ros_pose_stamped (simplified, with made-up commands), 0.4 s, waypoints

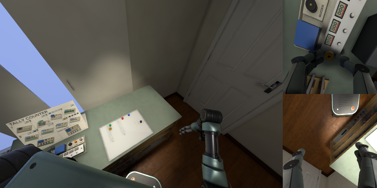R 452 -258 1014, 0 0 -100, 0 100 0, 126, tips 0 -75 146, 12 74 147, -12 74 147. L 102 673 838, 0 0 -100, -51 -86 0, 30, tips 0 24 146, 12 -23 147, -12 -23 147. Base. Head 14 46. Camera 130 21 1664, 68 16 -72, 23 -97 0
right_pose: {position: {x: 0.4518, y: -0.2584, z: 1.0139}, orientation: {x: 0.000, y: -1.000, z: 0.000, w: 0.000}}
right_gripper: {position: 0.1261}
right_thumb: {thumb_x: 0.0000, thumb_y: -0.0749, thumb_z: 0.1456}
right_index: {index_x: 0.0115, index_y: 0.0737, index_z: 0.1467}
right_middle: {middle_x: -0.0115, middle_y: 0.0737, middle_z: 0.1467}
left_pose: {position: {x: 0.1016, y: 0.6728, z: 0.8380}, orientation: {x: 0.965, y: -0.264, z: 0.000, w: 0.001}}
left_gripper: {position: 0.0301}
left_thumb: {thumb_x: 0.0000, thumb_y: 0.0240, thumb_z: 0.1455}
left_index: {index_x: 0.0115, index_y: -0.0233, index_z: 0.1467}
left_middle: {middle_x: -0.0115, middle_y: -0.0233, middle_z: 0.1466}
base: {forward: 0.0000, left: 0.0000, turn_left: 0.000}
head: {pan: 0.237, tilt: 0.801}

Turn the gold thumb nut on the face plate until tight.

right_pose: {position: {x: 0.4517, y: -0.2584, z: 1.0140}, orientation: {x: 0.000, y: -1.000, z: 0.000, w: 0.000}}
left_pose: {position: {x: 0.1034, y: 0.6727, z: 0.8374}, orientation: {x: 0.977, y: 0.214, z: -0.001, w: 0.002}}
left_gripper: {position: 0.0305}
left_thumb: {thumb_x: 0.0000, thumb_y: 0.0241, thumb_z: 0.1455}
left_index: {index_x: 0.0115, index_y: -0.0233, index_z: 0.1466}
left_middle: {middle_x: -0.0115, middle_y: -0.0234, middle_z: 0.1466}
base: {forward: -0.0001, left: -0.0002, turn_left: 0.000}
